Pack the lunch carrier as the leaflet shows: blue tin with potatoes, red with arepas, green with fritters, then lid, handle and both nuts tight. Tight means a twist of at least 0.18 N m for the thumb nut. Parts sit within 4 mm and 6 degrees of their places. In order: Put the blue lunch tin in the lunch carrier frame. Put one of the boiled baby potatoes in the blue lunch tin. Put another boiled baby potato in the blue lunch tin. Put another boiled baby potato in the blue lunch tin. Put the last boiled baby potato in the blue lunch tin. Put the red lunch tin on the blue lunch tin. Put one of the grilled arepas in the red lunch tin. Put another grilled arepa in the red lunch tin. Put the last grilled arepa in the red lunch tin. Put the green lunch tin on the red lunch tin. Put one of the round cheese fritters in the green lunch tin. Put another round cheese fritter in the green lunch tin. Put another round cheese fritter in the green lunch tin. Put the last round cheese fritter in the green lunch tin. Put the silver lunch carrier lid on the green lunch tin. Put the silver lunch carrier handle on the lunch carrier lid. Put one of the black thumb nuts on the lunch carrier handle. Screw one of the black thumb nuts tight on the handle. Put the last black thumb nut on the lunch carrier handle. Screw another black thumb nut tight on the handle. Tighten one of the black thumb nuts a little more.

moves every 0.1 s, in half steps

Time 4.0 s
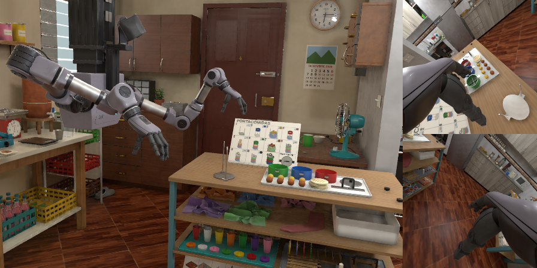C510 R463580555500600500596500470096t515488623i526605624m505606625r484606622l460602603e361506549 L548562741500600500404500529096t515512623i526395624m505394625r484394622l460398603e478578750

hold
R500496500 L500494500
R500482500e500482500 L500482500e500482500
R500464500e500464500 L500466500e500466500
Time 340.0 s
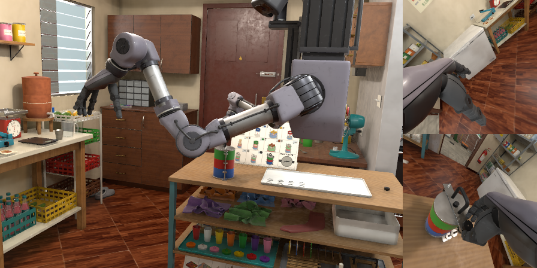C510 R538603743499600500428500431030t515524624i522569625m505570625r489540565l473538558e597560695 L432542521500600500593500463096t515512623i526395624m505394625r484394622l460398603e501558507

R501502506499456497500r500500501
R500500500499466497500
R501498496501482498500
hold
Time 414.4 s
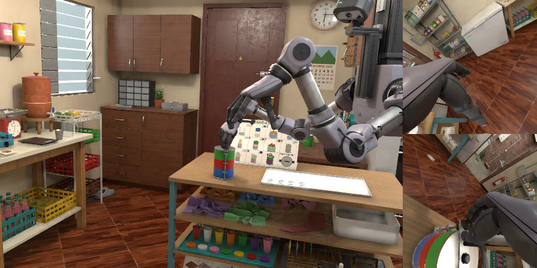C510 R540603711476597510464501407031t515524624i523570625m505570625r489540565l473538559e633578707 L542542493500600500600500502096t515512623i526395624m505394625r484394622l460398603e611558506

R501498503497428501500
R501498498497468501500
hold
hold
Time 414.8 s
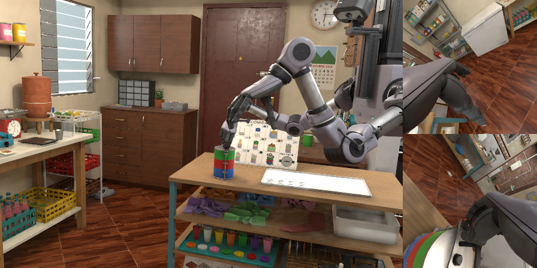C510 R540603710474597503487500401031t515524624i523570625m505570625r489540566l473538559e626572706 L542542493500600500600500502096t515512623i526395624m505394625r484394622l460398603e611558506

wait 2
R500500500500502500500t500504500i500497500m500497500
Rt500505500i500496500m500495500
R500502500500504500500t500505500i500496500m500495500
Rt500505500i500496500m500495500
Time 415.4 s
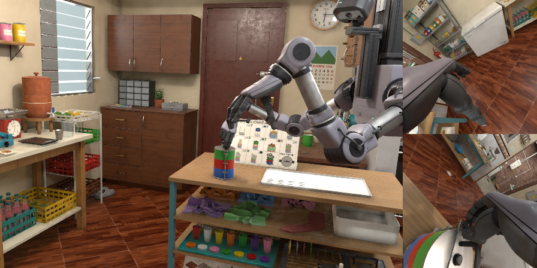C510 R540603710474597504485500401023t515528624i522566625m505566625r489540566l473538559e626572706 L542542493500600500600500502096t515512623i526395624m505394625r484394622l460398603e611558506

R500500500500504500500t500504500i500496500m500499500
R500500500500510500500t501501500i500499500
R498500499500550500500t502513496i500495498m500493497r500500499l500500499
R498500496501592498500t503523492i499489496m500488495r500500497l500500497
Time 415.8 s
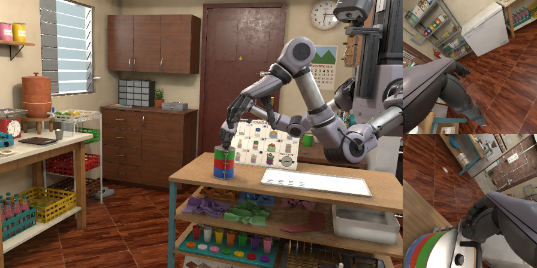C510 R540603711476597508470500405020t515530624i522566625m505565625r489540566l473538559e630575707 L542542493500600500600500502096t515512623i526395624m505394625r484394622l460398603e611558506

R498500492500614500500t502519493
R496498492499616502500t502520492i499488496m500488495r500500497l500500498
R495500494501618503500t502523491i499487496m500488495r500500497l500500498
R493500495502620501500t503525490i499486495m500487494l500500498
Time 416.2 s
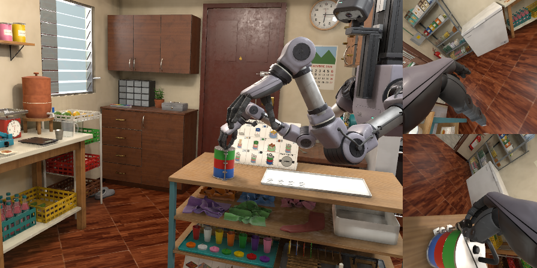C510 R540603710490597523409500458018t515531624i522564625m505564625r489540562l473538556e639588699 L542542493500600500600500502096t515512623i526395624m505394625r484394622l460398603e611558506

R492498497502620501500t503526490r500500497l500500498
R491498499502622501500l500501498
R492498502503618499500i499487496r500501497l500501498
R493500503502610497500
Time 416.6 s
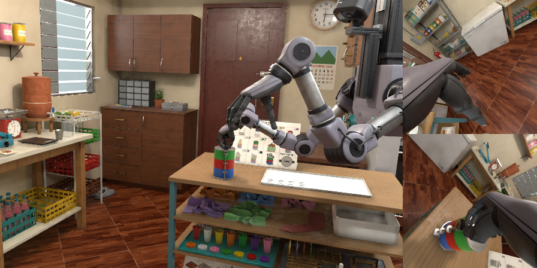C510 R539603710510597522409500541018t514531624i522564625m505563625r488541558l473538553e628591676 L542542493500600500600500502096t515512623i526395624m505394625r484394622l460398603e611558506

R496498502504572498500t504525490m500489495r500501498l500501498
R497498501504530498500
Rt504524491i499488497m500489496r500501499l500501499
hold
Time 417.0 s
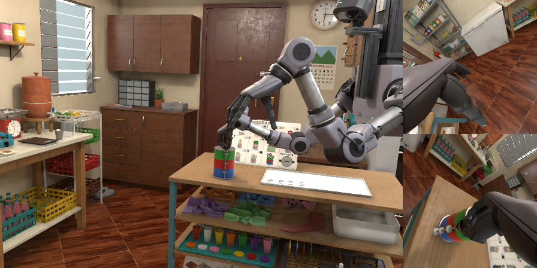C510 R539603710518597519427500568018t514531624i522564625m505564625r488542556l472539551e622588670 L542542493500600500600500502096t515512623i526395624m505394625r484394622l460398603e611558506

Rt503518494i499491497m500492497
R499500502500498500500t501506499i500497499m500497499
Rt500499500i500500499m500500499r500499500
R500500500500498500500i500501500m500501500
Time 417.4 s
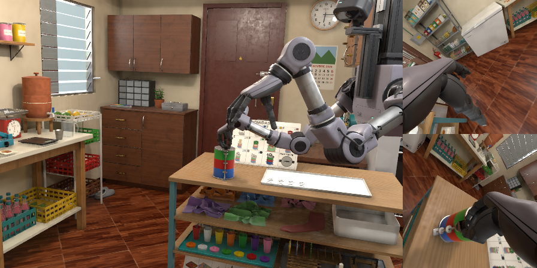C510 R539603710517597519426500567021t514528624i522565625m505564625r488542556l472540551e622588670 L542542493500600500600500502096t515512623i526395624m505394625r484394622l460398603e611558506

R500500500500490500500i500501500
R503500499500450500500t500500499i500501500m500501500
R507500497500408500500t500498500i500503500m500503500
R508498498500386500500t500497499m500504499
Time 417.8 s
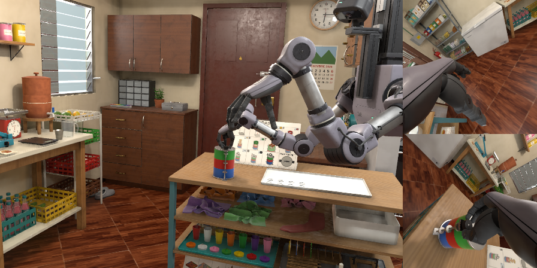C510 R539603710508596525405500530025t514527624i522567625m505567625r488541556l472540551e628591676 L542542493500600500600500502096t515512623i526395624m505394625r484394622l460398603e611558506

R507498500500380500500m500503500
R508498503499378502500t500497500r500499504l500499503
R508500503497380501500i500501501r500499505l501498505
R508498503496380499500i500501500m500501500r500499506l501498506
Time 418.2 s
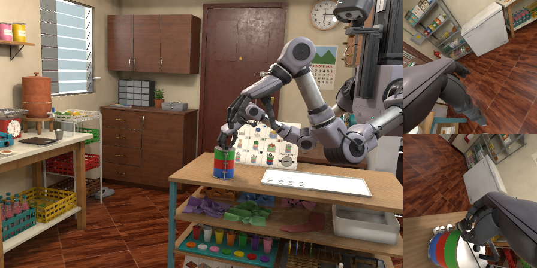C510 R540603710487596523415501447030t514523624i522569626m505569625r489540560l473538555e639588699 L542542493500600500600500502096t515512623i526395624m505394625r484394622l460398603e611558506

R504496505496380499500i500501500r500500506l500499505
R503498507497378501500
R500500507497388501500l500500502
R501498503496426502500r500500501
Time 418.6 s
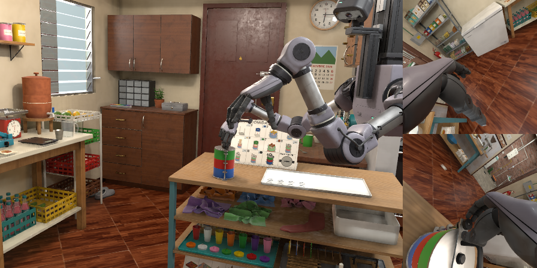C510 R540603711474596506480501402031t514523624i522570625m505570625r489540565l473537559e629575707 L542542493500600500600500502096t515512623i526395624m505394625r484394622l460398603e611558506

R501498498496472499500
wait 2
R500500500500500500500
hold
Rt501502500i500497500m500497500
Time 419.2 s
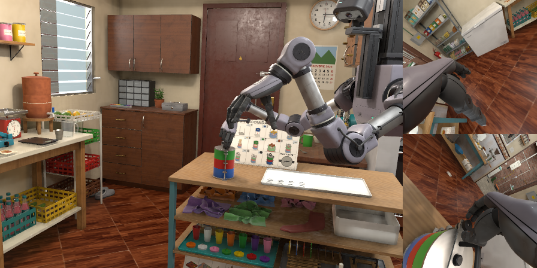C510 R540603710474597503486499401031t514523624i522570625m505570625r489540566l473537559e626572706 L542542493500600500600500502096t515512623i526395624m505394625r484394622l460398603e611558506

R499500502500502500500t501506500i500496500m500496500
Rt501509500i500495500m500496500
R500500500500502500500t500503500i500495500m500496500
R500500500500504500500t500497500i500500501m500496500
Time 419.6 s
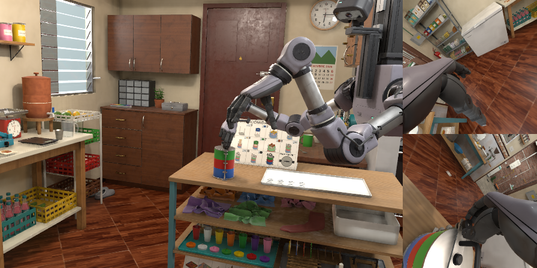C510 R540603711474597503485499401022t515529624i522565626m505565625r489540566l473537559e626572706 L542542493500600500600500502096t515512623i526395624m505394625r484394622l460398603e611558506

Rt500497500i500501500m500495500
R500500500501528498500t501507499i500496499m500498499
R498500496501572498500t502521494i499489496m500493496r500500498l500500498
R500502493500606500500t503531488i499483494m500487493r500500497l500500497
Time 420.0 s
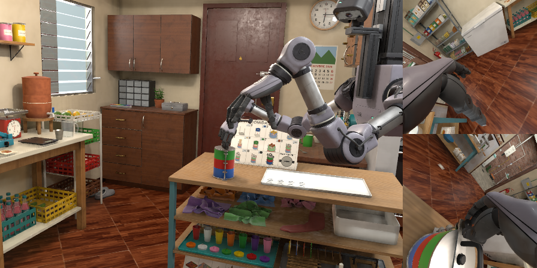C510 R540603711477597510462501408019t515530624i522565625m505563625r489540565l473537559e631576707 L542542493500600500600500502096t515512623i526395624m505394625r484394622l460398603e611558506

R498500492501618503500t504530488i499482494m500486494r500500497
R497498493501618503500m500486494r500500497l500500498
R495500494499620502500r500500497l500500498
R493500495500620500500t505527489i499484494m500487494r500500497l500500498
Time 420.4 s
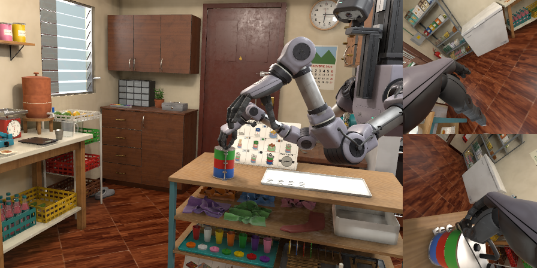C510 R540603710492597524406500467017t514531624i522564625m505562624r489540561l473537556e638589697 L542542493500600500600500502096t515512623i526395624m505394625r484394622l460398603e611558506

R493498495502622501500t504526490i499485495m500489495r500501497l500500498
R492500497503622499500t504524491i499486495m500490496r500501497l500501498
R493500500503618499500t504523492i499487496m500491496l500501498
R493500500503594499500t504522492r500501498l500501498
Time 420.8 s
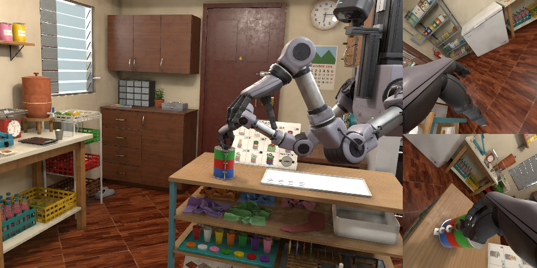C510 R539603710513597521414501552017t514530624i522564625m505562624r488541558l473538553e626590674 L542542493500600500600500502096t515512623i526395624m505394625r484394622l460398603e611558506

R496500499503548499500t504521492i499488496
Rt504521493m500492497r500501499l500501499
Rr500501499
Rt504522492l500501499
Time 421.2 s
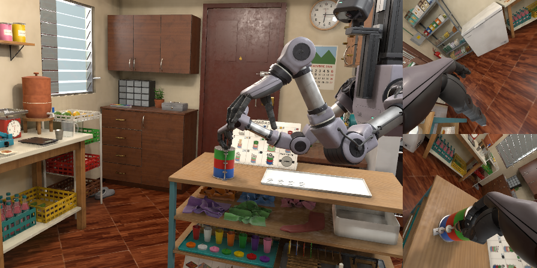C510 R539603710518597519427500568018t514530624i522564625m505562625r488543556l472539551e622588670 L542542493500600500600500502096t515512623i526395624m505394625r484394622l460398603e611558506

Rt502511497i499494498m500496498
R498500499500498500500t500501500i500500501m500500499r500499501l500499500
R498500499500496500500t500499500i500501500m500501500l500499501
hold
R501500498500472500500t500500499i500501499m500501500
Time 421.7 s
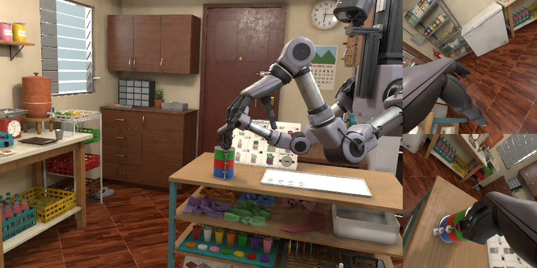C510 R539603710517597519426500567022t514527624i522565625m505564625r488542557l473539552e622588670 L542542493500600500600500502096t515512623i526395624m505394625r484394622l460398603e611558506

R504500498500428500500t501500500i500501500m500501500
R508500498500394500500t501497500i500504500m500504500
R508500498500382500500t500496500m500504500
R507498500500378500500t500497500
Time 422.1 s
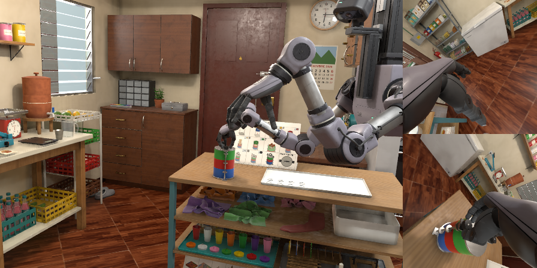C510 R540603710503596526400501508028t515525624i522568625m505568625r488542557l473539552e633592684 L542542493500600500600500502096t515512623i526395624m505394625r484394622l460398603e611558506

R506498502497378501500i500501500r500499504l500499503
R507498505497380501500i500501500m500501500r500499505l500499505
R505498506497382501500r500498506l500499505
R503498507496382499500r500499505l500500504
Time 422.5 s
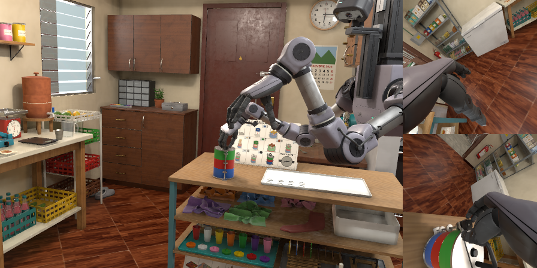C510 R540604710483596520429502430031t515524624i523570625m505569625r489540562l473538556e638583705 L542542493500600500600500502096t515512623i526395624m505394625r484394622l460398603e611558506

R502498508496380499500r500500504
R501498506496406502500l500500502
R500498500497450501500
hold
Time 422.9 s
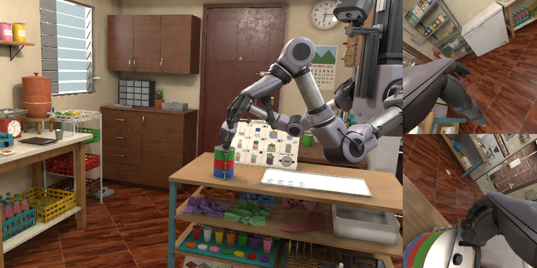C510 R540603710474596504486500401031t515524624i523570625m505569625r489540566l473538559e626573706 L542542493500600500600500502096t515512623i526395624m505394625r484394622l460398603e611558506

hold
hold
Rt500502500i500497500m500497500
R502500501500502500500t500506500i500496500m500496500
R501500503500504500500t500509500i500496500m500496500
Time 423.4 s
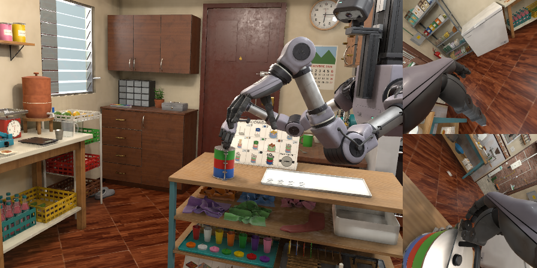C510 R540603710474597504486500401026t515526624i522567625m505567625r489540566l473538559e626572706 L542542493500600500600500502096t515512623i526395624m505394625r484394622l460398603e611558506

Rt500503500i500495500m500496500
R498500499500504500500t500497500i500495500m500499500
R499500497500510500500t501504499i500498499m500498499
R499500497500550500500t502519494i499493497m500493497r500500498l500500498
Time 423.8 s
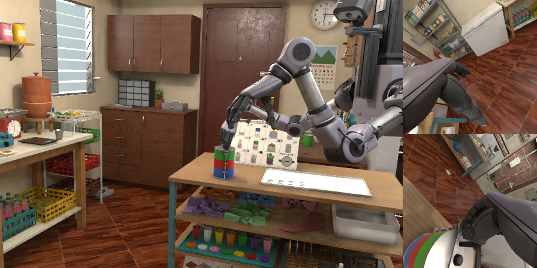C510 R540603710475597505482500402022t515527624i522564625m505565625r489540566l473538559e627573706 L542542493500600500600500502096t515512623i526395624m505394625r484394622l460398603e611558506

R498500496500592500500t503529490i499488496m500488495r500500497
R498500492500614500500t502521493i499488496m500490496l500500497
R495500494499616502500t502522492i499487496m500488495r500500497
R493500495501618503500t503526490i499486495m500487494r500500497l500500498
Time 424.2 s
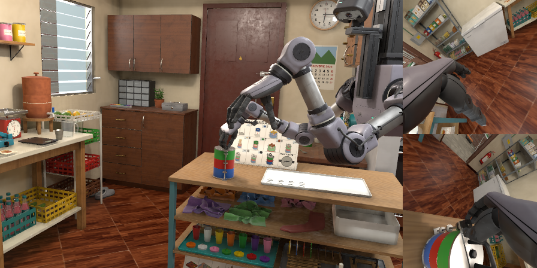C510 R540603710486597521420501440018t515531624i522564625m505564624r489540562l473538556e639585703 L542542493500600500600500502096t515512623i526395624m505394625r484394622l460398603e611558506

R493500495502618501500t504529488i499485495m500486494l500500498
R492500497502622501500t504528488r500501497l500500498
R491498499500622500500t504527489i499486495l500501498
R492500502501618498500m500487495r500501497l500501498
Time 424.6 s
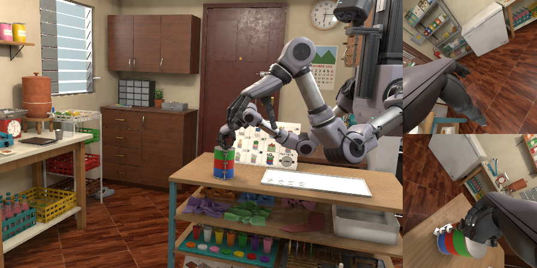C510 R539603710505597524402500522017t515531624i522563625m505564624r488541558l473538554e632592681 L542542493500600500600500502096t515512623i526395624m505394625r484394622l460398603e611558506

R492500504504610498500t503526490i499487496m500488495l500501498
R496500502504574498500t503525490i499488496r500501498l500501498
Ri499489496m500489495
R499500502t503523491r500501499l500501499
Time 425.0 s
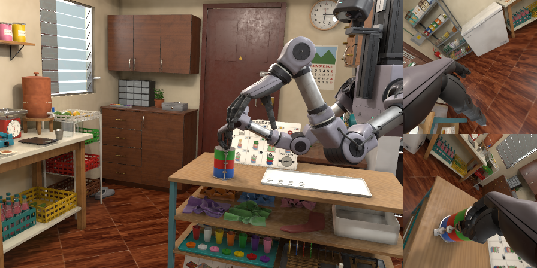C510 R539603710517597518427500568017t515531624i522563625m505564624r488542556l472539552e622588670 L542542493500600500600500502096t515512623i526395624m505394625r484394622l460398603e611558506

Rt503523492m500490496l500501499
R499500502501500498500t502517495i499492498m500492497
Rt501506498i500498499m500497499
R499500502501498498500t500501500i500501500m500501500l500499501
